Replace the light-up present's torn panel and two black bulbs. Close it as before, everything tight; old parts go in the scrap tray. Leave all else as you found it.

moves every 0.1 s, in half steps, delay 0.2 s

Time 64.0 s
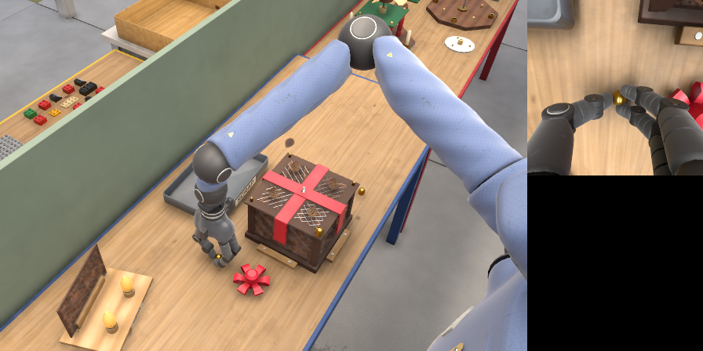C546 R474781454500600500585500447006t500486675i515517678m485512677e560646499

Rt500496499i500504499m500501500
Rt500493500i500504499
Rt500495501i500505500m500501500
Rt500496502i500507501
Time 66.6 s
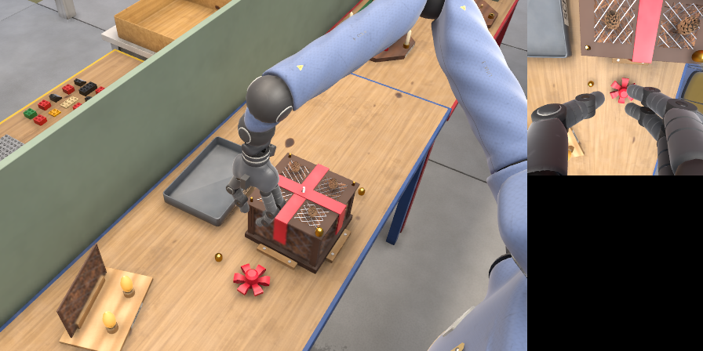C546 R502732452499600501585501447031t500473677i515526678m485527678e594616504

R612498486
R607508487
R596520489e574524520
R559536493e538524515
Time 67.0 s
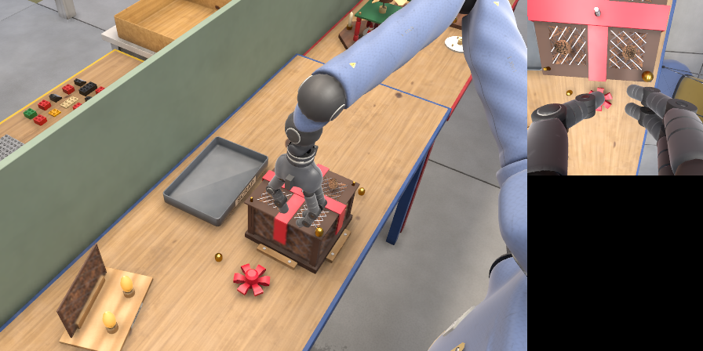C546 R529730450499600501585502447031t500473677i515526678m485527678e618617510

R523548495
R501548496
R498536496
R500518497
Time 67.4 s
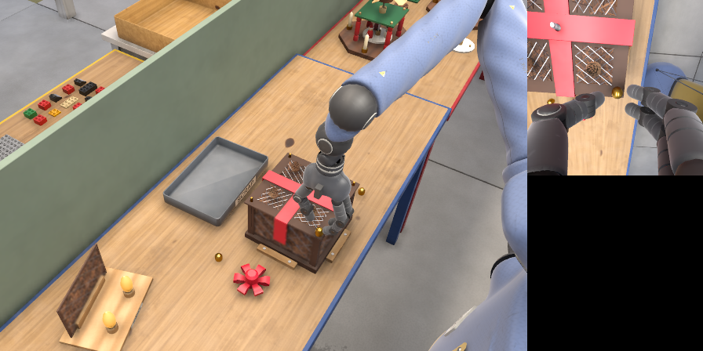C546 R540737449499600500585501447031t500473677i515526678m485527678e622621512

hold
R502496497
hold
Rt500505500i500496500m500496500
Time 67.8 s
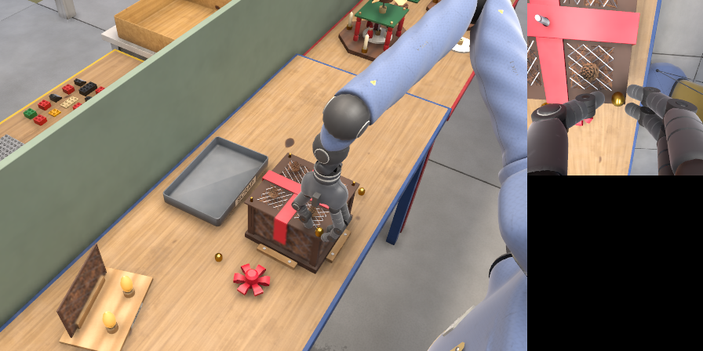C546 R539743449500600500585500447031t500473677i515526678m485527678e620624513

R496500495t500513500i500488500m500488500
R496502492i500488500m500488500
Rt500506500i500494500m500495500
Rt500501499
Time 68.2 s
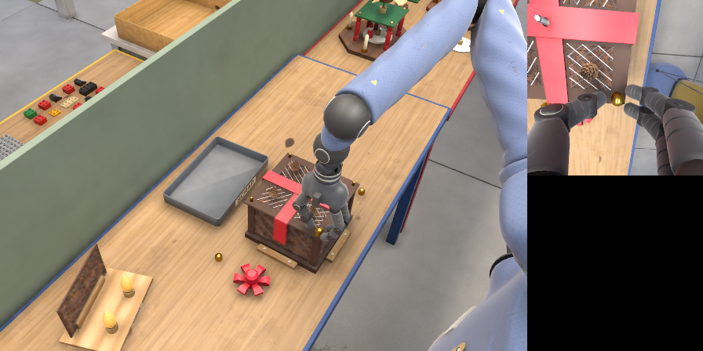C546 R539743449500600500585500447022t500478677i515522678m485523678e620624513

Rt500508496i500493497m500495498
Rt500516493i500488495m500489496
Rt500522489i500482492m500484493
Rt500520490i500484493
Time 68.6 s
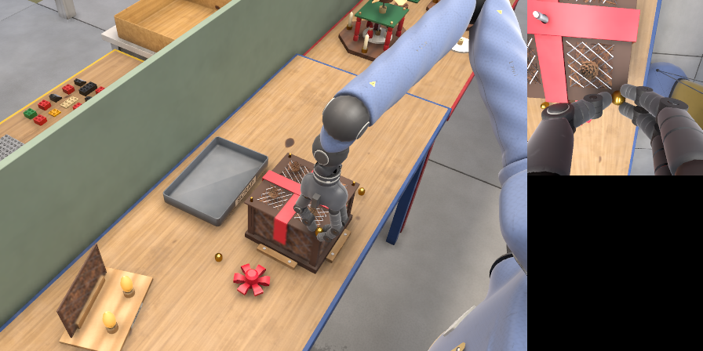C546 R539743449500600500585500447008t500485676i515516678m485515678e619624513

Rt500515493i500488495m500490496
Rt500517492i500486494m500489495
Rt500520490i500483493m500486494
Rt500523488i500481492m500484493
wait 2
R501492496i500482492m500485493
R501488496
R501484496
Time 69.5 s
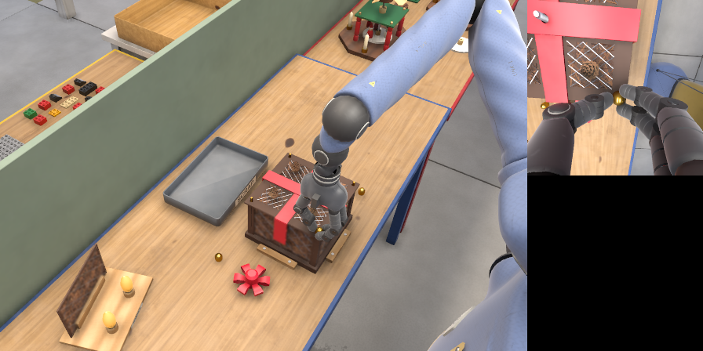C546 R539743449500600500585500447005t500486675i515515677m485513677e619624513

R502484497t500519491i500484494m500488495
Rt500515493i500488495m500491496
hold
R500498497t500516493i500487495m500490496
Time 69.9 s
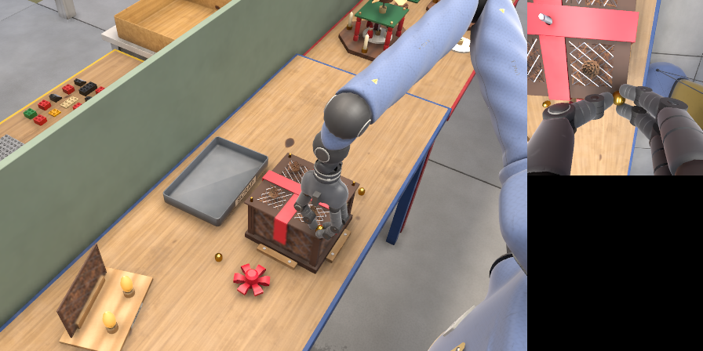C546 R539741449500600500585500447005t500486675i515515677m485513676e620623512

Rm500491496
R500494497t500514494i500488496m500492497
R500472497t500512495i500490497m500493498
R496450492t500510496i500491497m500495498e517474490
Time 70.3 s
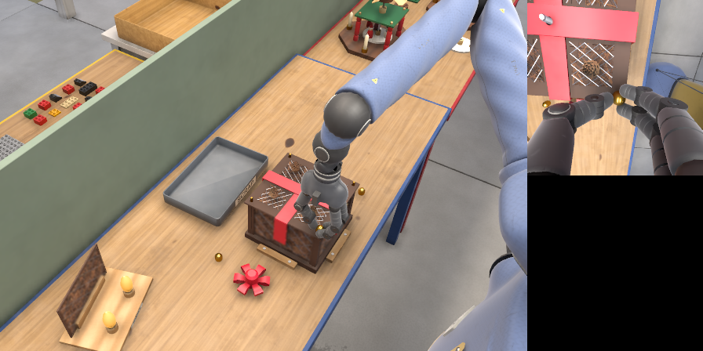C546 R539741449500600500585500447006t500486675i515516678m485513676e620623512

R480444469t500509496i500492497m500495498e487462481
R459456444t500508497m500496498e446462476
R444494426i500493497e409480477
R442534422t500507497e391508482
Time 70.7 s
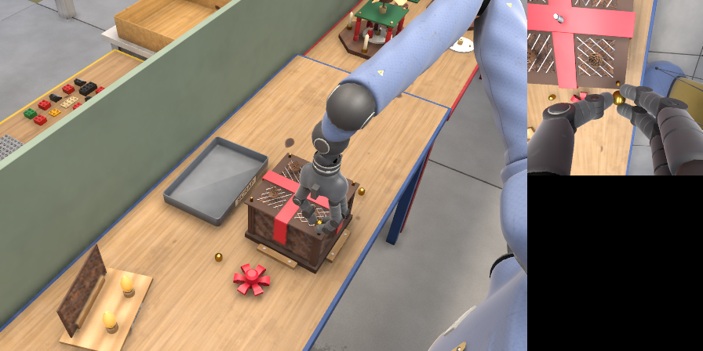C546 R535731443499600500585501447006t500486676i515516678m485514677e615615508

R455570439498500499500t500508497m500496499e399532490
R469592454t500509496i500492497
R478604465t500510496m500495498
R482606470i500491497m500494498e428576505
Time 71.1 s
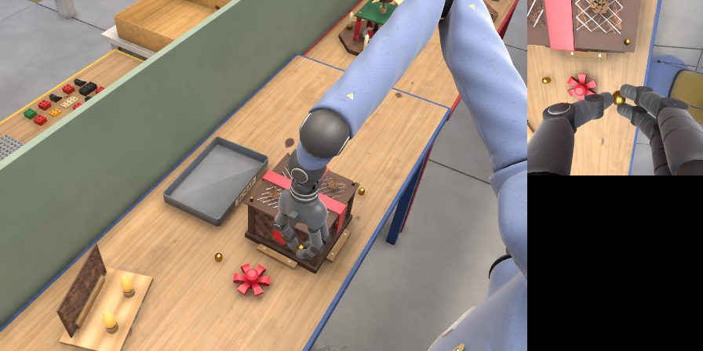C546 R525744430501600500585499447007t500486676i515516678m485514677e592619504

R487608476e438576505
R492606484e450580509
R499592492e468574511
R502572497e484562513
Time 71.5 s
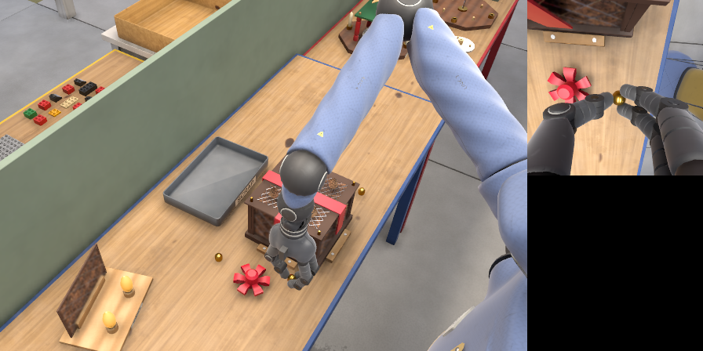C546 R521764426501600500585499447006t500486676i515516678m485514677e579630504

R504546498e493542507
R501528498
R500518497t500508497i500492498m500496499
R500516497t500506498i500494498m500497499
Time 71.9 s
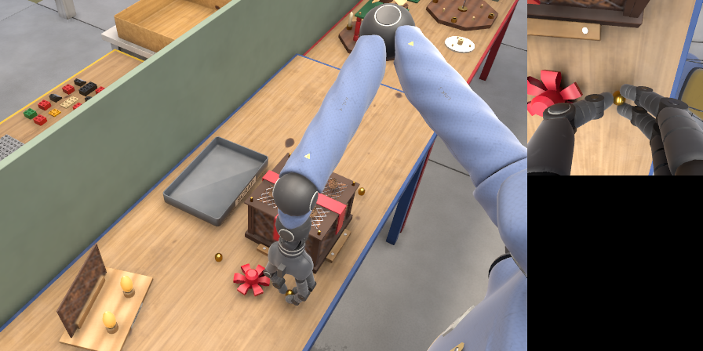C546 R521778425501600500585499447006t500486676i515516678m485514677e573642505

R501508498
hold
Rt500507497i500493498m500496499
hold
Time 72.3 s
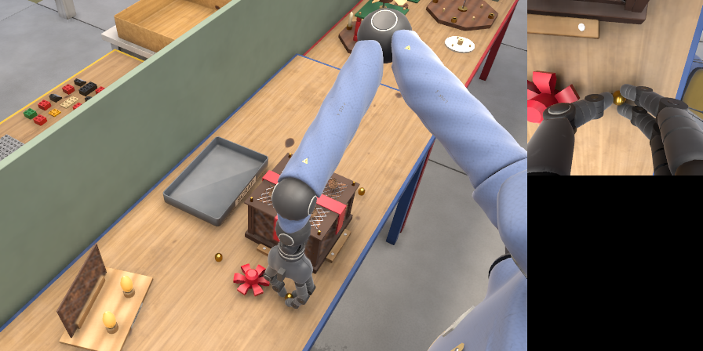C546 R521781425500600500585500447007t500486676i515516678m485514677e572645506

R500498497t500494499i500504499m500501500
Rt500496499m500500499
Rt500496499
Rt500494500i500504499m500501500
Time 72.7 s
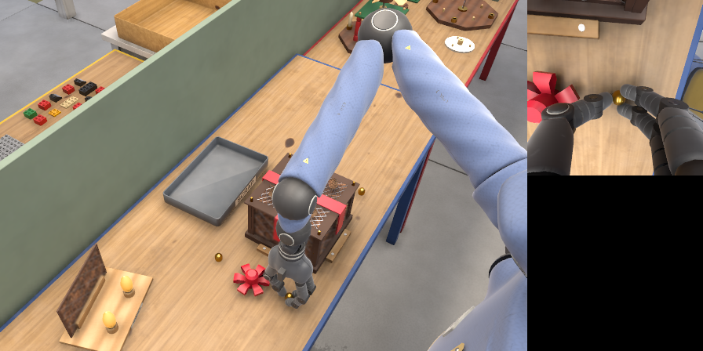C546 R521781425500600500585500447011t500482675i515519677m485513677e572645506

Rt500496501i500504499m500501501
Ri500505499
Ri500506501
hold
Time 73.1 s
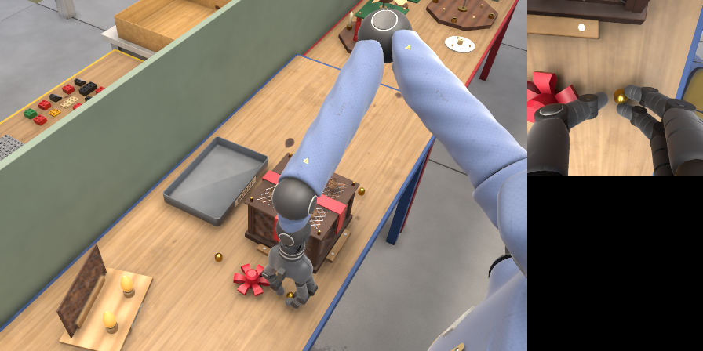C546 R521781425500600500585500447019t500478676i515524676m485514677e572645506

Ri500504501
Rt500499501i500503501
hold
hold
Rt500491500m500517501
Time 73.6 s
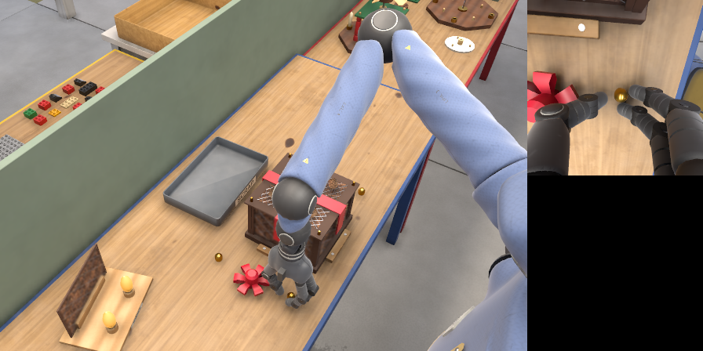C546 R521781425500600500585500447023t500477677i515530678m485514677e572645506

R500494497t500482500i500509500m500525501
R501476498t500476500i500517500m500530501
R501452498t500475500i500523500m500528500
R500424497e528446498
R500406497e535434495
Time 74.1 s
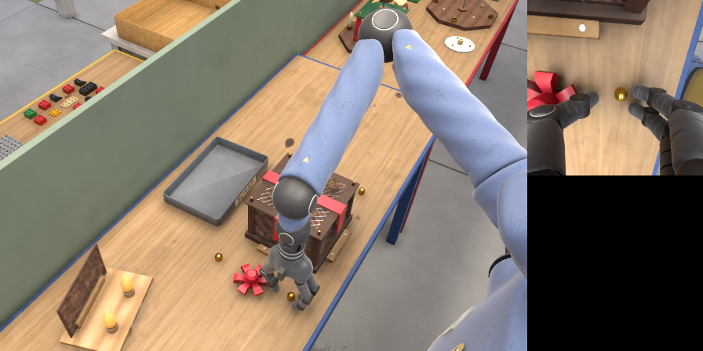C546 R521778425500600500585500447063t500456677i515542678m485541679e574642506

R500394500e543426494
R500394503501502498500e548430495
R500392507501504498500e553432494
R500394510500506500500e559440495
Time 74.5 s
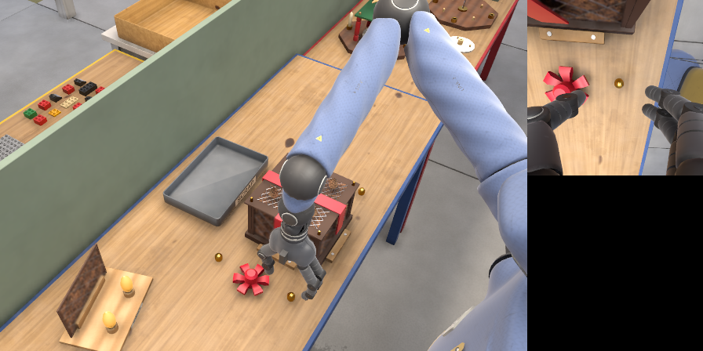C546 R521761426500600500585500447088t500444677i515555678m485555678e579631504

R505398518500508500500e566444497
R506406529501512498500e569454502
R511440554500522497500e574482513
R515472579500532497500e581510528
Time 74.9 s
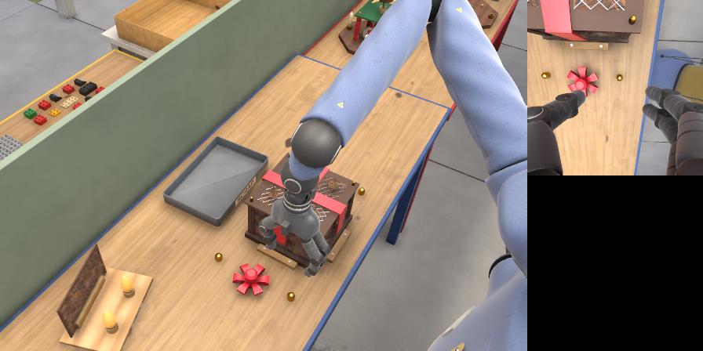C546 R522737429499600500582501443089t500443677i515555678m485555678e595614503

R516494592500536500500e581522530
R519502594501538498500e577506520
R519502592503536500500e570492508
R517500590503536500500e565502509
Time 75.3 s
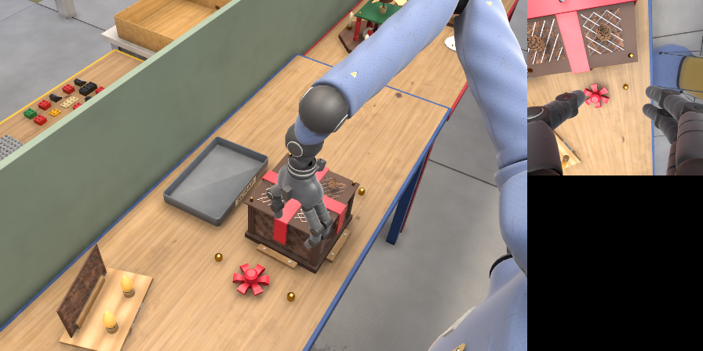C546 R525731444500600499569500428089t500443677i515555678m485555678e608615507

R517500590503536500500e564518516
R519502592503536500500e561526518
R517502588503534500500e554526516
R515502579503532500500e545524512
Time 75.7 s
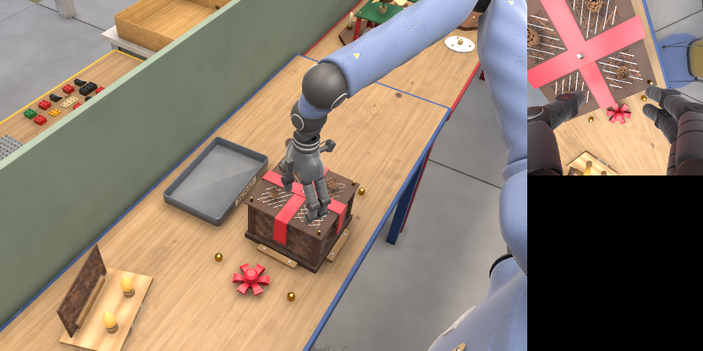C546 R528732464500600499548499412089t500443677i515555678m485555678e622616509

R512500560503526500500e533518509
R510498539503518500500
R503496517
hold
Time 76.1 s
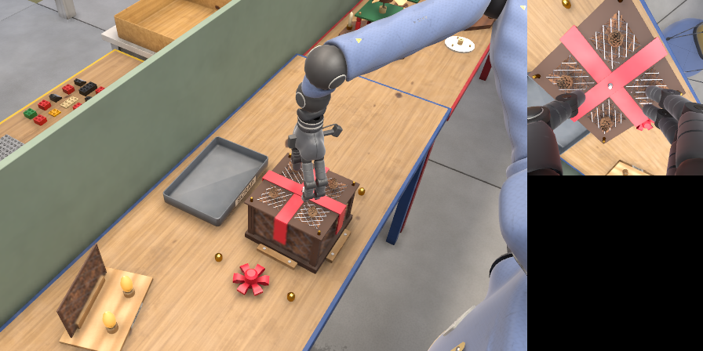C546 R532733482500600499525499403089t500443677i515555678m485555678e633621512

R500498497
R501498498500500500500
Rt500499500i500501500m500501500
Rt500490500i500510500m500510500
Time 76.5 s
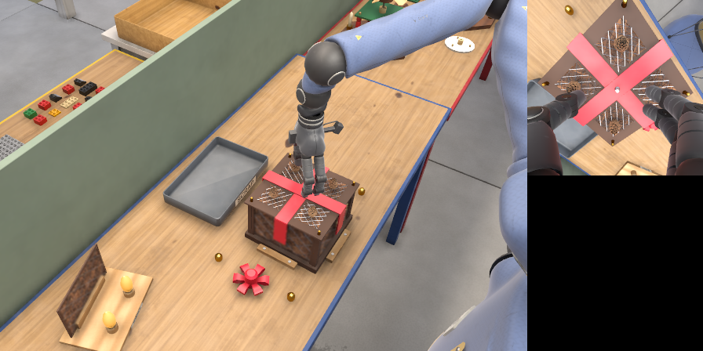C546 R532733484500600500523500403089t500443677i515555678m485555678e633621512

Rt500468497i500531497m500531497
Rt500451488i500550488m500545490
Rt500452481i500550482m500551482
Ri500534484m500535484
